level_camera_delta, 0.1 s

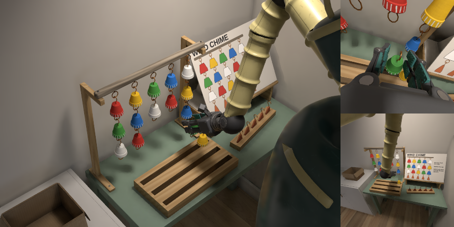R 92 1212 1335, -55 58 60, 74 1 67, 44. Camera 1403, 0 66 75, 100 -1 0

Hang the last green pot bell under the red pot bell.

R457490507500500500490
